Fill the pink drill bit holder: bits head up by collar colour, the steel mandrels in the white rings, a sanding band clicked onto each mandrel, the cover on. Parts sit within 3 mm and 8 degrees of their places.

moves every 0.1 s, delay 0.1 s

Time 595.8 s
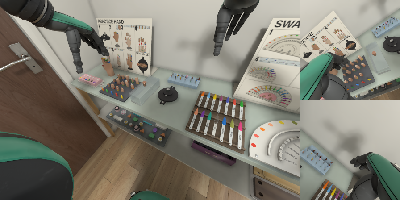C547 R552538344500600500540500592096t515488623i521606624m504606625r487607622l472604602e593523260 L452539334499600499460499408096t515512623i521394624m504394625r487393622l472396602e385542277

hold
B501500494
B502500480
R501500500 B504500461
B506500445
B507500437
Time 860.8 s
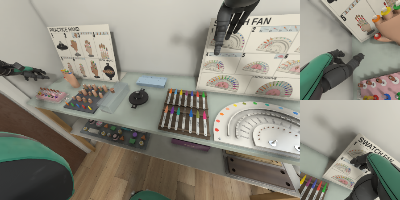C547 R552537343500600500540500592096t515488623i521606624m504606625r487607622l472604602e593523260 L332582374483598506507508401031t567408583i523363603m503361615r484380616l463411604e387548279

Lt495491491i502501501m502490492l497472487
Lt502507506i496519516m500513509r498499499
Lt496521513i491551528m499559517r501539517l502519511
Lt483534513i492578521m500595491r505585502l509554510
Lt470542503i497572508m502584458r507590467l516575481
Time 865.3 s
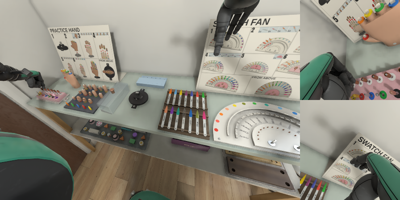C547 R552538344500600500540500592096t515488623i521606624m504606625r487607622l472604602e593523260 L338587371482598507507508401000t521456580i517451625m506456575r490460567l478461560e387558273

L501493500
L508492498i500502499
L515493497
L516499496i500499501
L513503497
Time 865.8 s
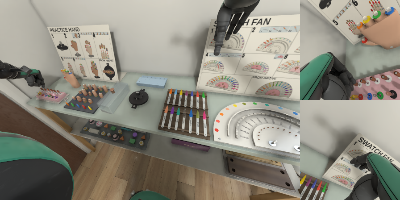C547 R552537344500600500540500592096t515488623i521606624m504606625r487607622l472604602e593523260 L343584370482598507507508401000t521456580i517454624m506456575r490460567l478461560e387561271

L508505498
L503506499
L500506499
L500507498
L500509498
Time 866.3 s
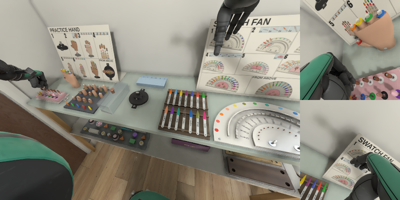C547 R552537344500600500540500592096t515488623i521606624m504606625r487607622l472604602e593523260 L345586370482598507507508401000t521456580i518453624m506456575r490460567l478461560e387563270

L500511498
L499511499
hold
hold
hold
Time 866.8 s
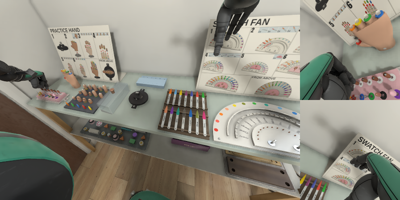C547 R552538344500600500540500592096t515488623i521606624m504606625r487607622l472604602e592523261 L345587370482598508507509401000t521456580i517453624m506456575r490460567l478461560e387564270

hold
L498506498
L498501498
L498497499i499500500
L500493499
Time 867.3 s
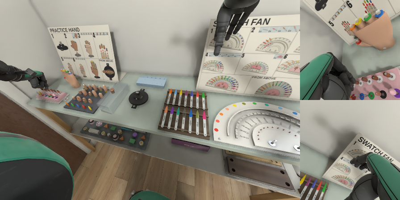C547 R552538344500600500540500592096t515488623i521606624m504606625r487607622l472604602e593523260 L345586369482598507507508401000t521456580i517452625m506456575r490460567l478461560e387563270

L508492498
L516494496
L518499496i500501500
L514502497
L507505499
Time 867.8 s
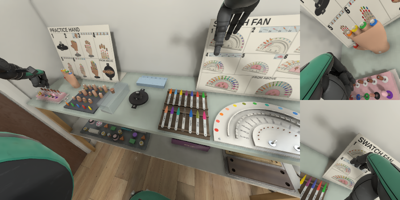C547 R552537344500600500540500592096t515488623i521606624m504606625r487607622l472604602e593523260 L351585368482598507507508401000t521456580i517453624m506456575r490460567l478461560e388566267

L502506500i500499500
L500507499
L500508498
L500509498i499497501
L499511498
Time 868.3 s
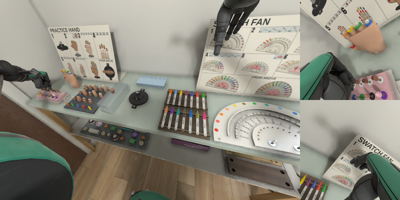C547 R552537344500600500540500592096t515488623i521606624m504606625r487607622l472604602e592523261 L351586368482598507507509401000t521456580i517452624m506456575r490460567l478461560e388568267

L499512499i499497501
hold
Li500498501
hold
Li500499500
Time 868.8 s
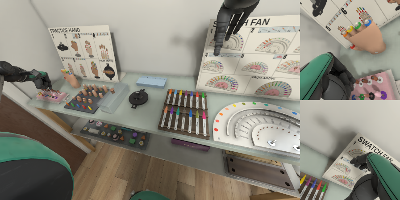C547 R552538344500600500540500592096t515488623i521606624m504606625r487607622l472604602e592523261 L351587368482598508507509401000t521456580i517452625m506456575r490460567l478461560e388568267

L498512498i500501500
L498512497
L498512496i500502500
L499513496
L499513497i500500499
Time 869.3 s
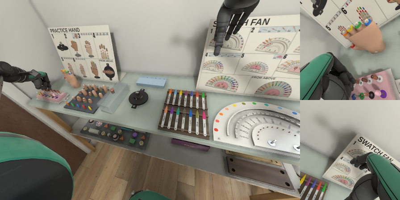C547 R552537344500600500540500592096t515488623i521606624m504606625r487607622l472604602e592523261 L351587368482598508507510401000t521456580i517453624m506456575r490460567l478461560e388569266

Li500499500
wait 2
L499513498i500498500
hold
L499514498
L499515498
Li500498501
hold
